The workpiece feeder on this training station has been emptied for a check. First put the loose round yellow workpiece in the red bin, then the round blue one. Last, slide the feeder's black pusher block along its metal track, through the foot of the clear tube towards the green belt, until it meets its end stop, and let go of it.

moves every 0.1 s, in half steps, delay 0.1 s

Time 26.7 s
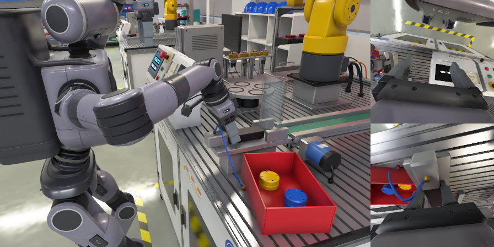C524 R532588422535593511470500595040e474541356 L467528477500600500471500596094e430494535

R561500522
R561500522
R551500517e523482529
R546500515e520484526
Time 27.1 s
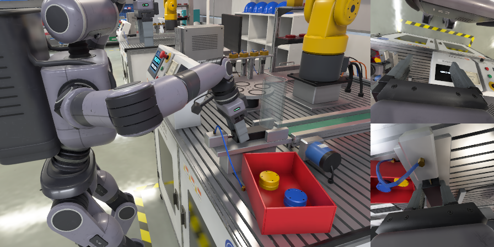C524 R540588425534593511470500595040e479539360 L467528477500600500471500596094e430494535

R541500515
R529500512
R516500506500498496510
R509500505
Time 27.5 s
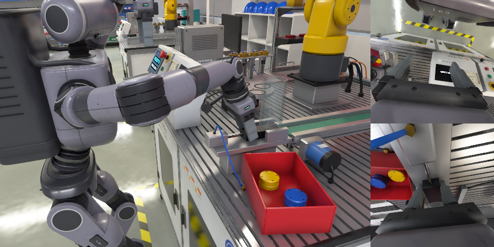C524 R546588427534593511470499595040e482537365 L467528477500600500471500596094e430494535

hold
hold
hold
R500500500499500498500
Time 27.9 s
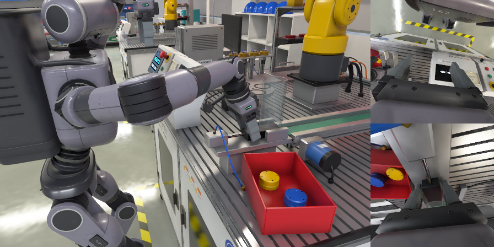C524 R547588427535593511470500595050e482537365 L467528477500600500471500596094e430494535

R497500497
R482500493
R465498489
R452498486
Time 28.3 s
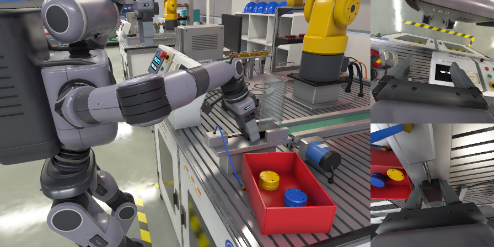C524 R546589427536593511470500595050e481537364 L467528477500600500471500596094e430494535

R451500486
R460500489
R473500492
R488500497
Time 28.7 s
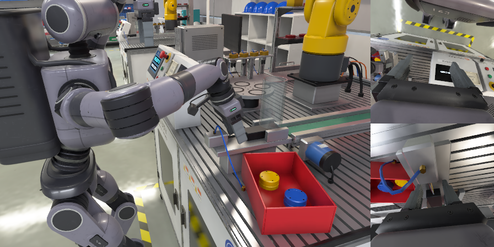C524 R536588424536593511470500595050e476540358 L467528477500600500471500596094e430494535

hold
hold
R500502500501500502471
hold
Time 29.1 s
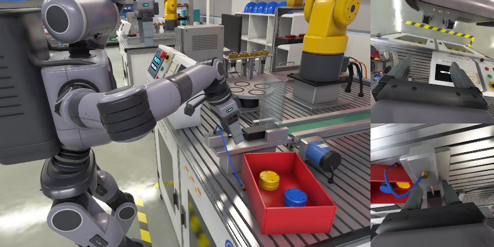C524 R534588423536593511470500595050e475541357 L467528477500600500471500596094e430494535

R500500500500500500500
hold
hold
hold
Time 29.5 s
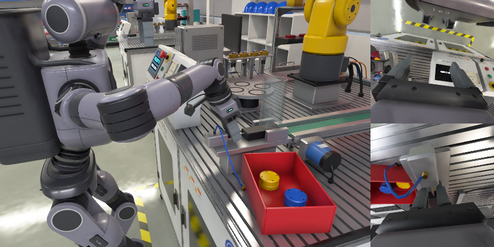C524 R534588423536593511470500595021e475541357 L467528477500600500471500596094e430494535

R510500502
R527500508
R542500512
R548502514
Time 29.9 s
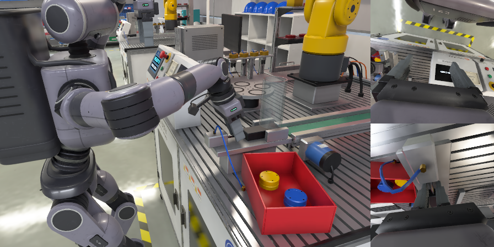C524 R538588424535593511470500595021e477540358 L467528477500600500471500596094e430494535

R549500514
R550502516e523486529
R547502513
R538502512
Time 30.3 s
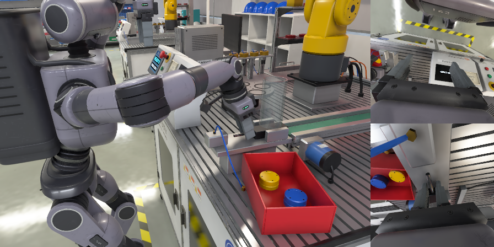C524 R546588427534593511470500595021e482538364 L467528477500600500471500596094e430494535

R527502508
R518502506
hold
hold
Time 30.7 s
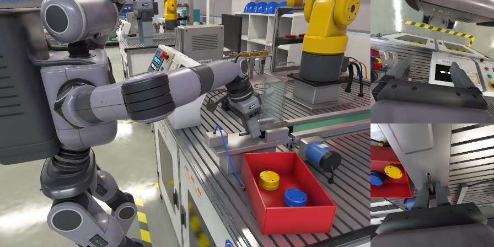C524 R549588428535593511470500595021e484537367 L467528477500600500471500596094e430494535

hold
R495484498
R480464493501500497540
R460442489499500503540
R450428484499500507540
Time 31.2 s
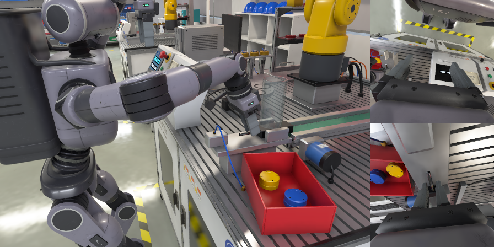C524 R548585427535593511470500595021e482536365 L467528477500600500471500596094e430494535

R447422483496500511540
R448426485495500513540e481472497
R453434487497500512540e485472500
R462444488497500512533
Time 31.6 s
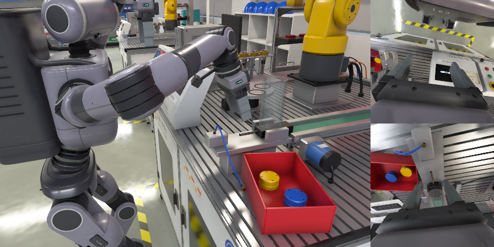C524 R537569424529595509470500595061e478532363 L467528477500600500471500596094e430494535

R474460489
R482474494498500505500
R490488498
hold
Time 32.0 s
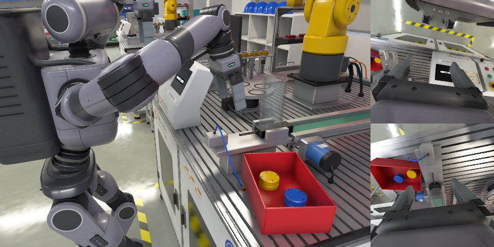C524 R530560422524597507470500595094e476529363 L467528477500600500471500596094e430494535

R500500500
hold
hold
hold
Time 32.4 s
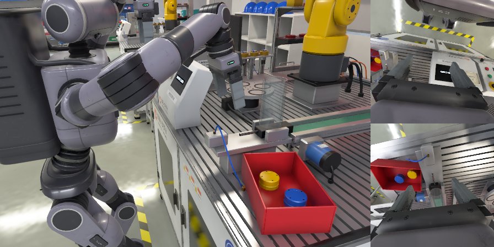C524 R530559422523597507470500595094e476528363 L467528477500600500471500596094e430494535

hold
hold
hold
hold
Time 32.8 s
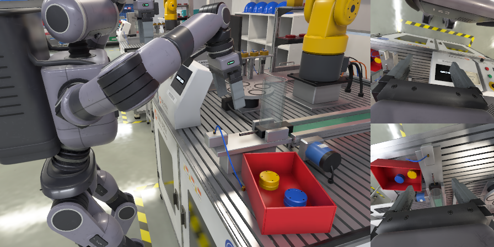C524 R530559422523597507470500595094e476528363 L467528477500600500471500596094e430494535

done
